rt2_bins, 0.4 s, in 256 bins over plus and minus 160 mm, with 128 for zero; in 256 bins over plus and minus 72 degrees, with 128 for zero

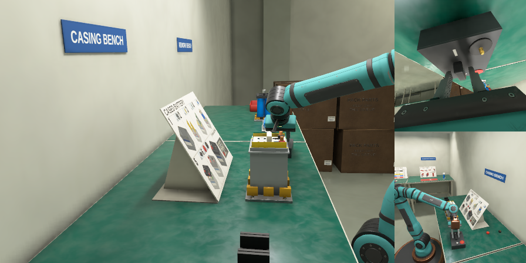R 371 -292 61, -4 -64 -77, 100 -6 0, 38. Camera 350 1092 403, 25 -94 -22, -97 -25 -4

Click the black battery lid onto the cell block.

0 128 128 128 128 128 128 255
